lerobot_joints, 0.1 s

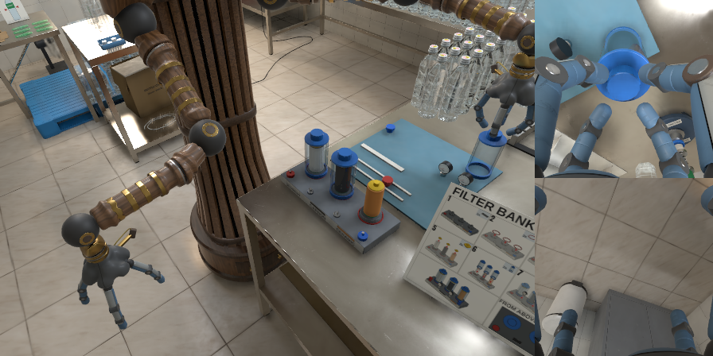R joints -16 58 89 89 -58 -90 -62, 625 -553 -6, 0 0 -100, 99 -17 0, 195, tips 0 -110 179, 109 0 179, 0 109 179, -109 0 179. L joints 56 92 -101 51 98 -82 -71, 773 677 203, 1 0 -100, -42 91 0, 52, tips 0 36 179, 36 0 179, -1 -36 178, -36 0 179. Torso joints 435. Base. Camera 1322 -325 924, -68 26 -69, 43 90 -8
{"right_j1.pos": -16.5, "right_j2.pos": 58.1, "right_j3.pos": 88.8, "right_j4.pos": 88.9, "right_j5.pos": -57.6, "right_j6.pos": -90.4, "right_j7.pos": -62.0, "right_grip.pos": 100, "right_thumb_x.pos": 0.0, "right_thumb_y.pos": -109.6, "right_thumb_z.pos": 178.9, "right_index_x.pos": 109.4, "right_index_y.pos": 0.0, "right_index_z.pos": 179.0, "right_middle_x.pos": 0.0, "right_middle_y.pos": 109.4, "right_middle_z.pos": 179.0, "right_ring_x.pos": -109.4, "right_ring_y.pos": 0.0, "right_ring_z.pos": 179.0, "left_j1.pos": 56.4, "left_j2.pos": 91.7, "left_j3.pos": -101.0, "left_j4.pos": 51.3, "left_j5.pos": 98.0, "left_j6.pos": -81.9, "left_j7.pos": -70.9, "left_grip.pos": 27, "left_thumb_x.pos": 0.0, "left_thumb_y.pos": 35.9, "left_thumb_z.pos": 178.6, "left_index_x.pos": 35.9, "left_index_y.pos": -0.3, "left_index_z.pos": 178.7, "left_middle_x.pos": -0.6, "left_middle_y.pos": -35.9, "left_middle_z.pos": 178.5, "left_ring_x.pos": -35.5, "left_ring_y.pos": 0.5, "left_ring_z.pos": 178.8, "t1.pos": 435.0, "forward.pos": 0.0, "left.pos": 0.0, "turn_left.pos": 0.0}

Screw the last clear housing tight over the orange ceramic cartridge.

{"right_j1.pos": -16.5, "right_j2.pos": 58.1, "right_j3.pos": 88.8, "right_j4.pos": 88.8, "right_j5.pos": -57.6, "right_j6.pos": -90.4, "right_j7.pos": -62.0, "right_grip.pos": 100, "right_thumb_x.pos": 0.0, "right_thumb_y.pos": -109.6, "right_thumb_z.pos": 178.9, "right_index_x.pos": 109.4, "right_index_y.pos": 0.0, "right_index_z.pos": 179.0, "right_middle_x.pos": 0.0, "right_middle_y.pos": 109.4, "right_middle_z.pos": 179.0, "right_ring_x.pos": -109.4, "right_ring_y.pos": 0.0, "right_ring_z.pos": 179.0, "left_j1.pos": 56.4, "left_j2.pos": 90.7, "left_j3.pos": -101.0, "left_j4.pos": 51.0, "left_j5.pos": 97.2, "left_j6.pos": -81.2, "left_j7.pos": -70.9, "left_grip.pos": 27, "left_thumb_x.pos": 0.0, "left_thumb_y.pos": 35.7, "left_thumb_z.pos": 178.6, "left_index_x.pos": 35.9, "left_index_y.pos": -0.2, "left_index_z.pos": 178.7, "left_middle_x.pos": -0.5, "left_middle_y.pos": -36.0, "left_middle_z.pos": 178.5, "left_ring_x.pos": -35.4, "left_ring_y.pos": 0.4, "left_ring_z.pos": 178.8, "t1.pos": 435.0, "forward.pos": 0.0, "left.pos": 0.1, "turn_left.pos": 0.0}
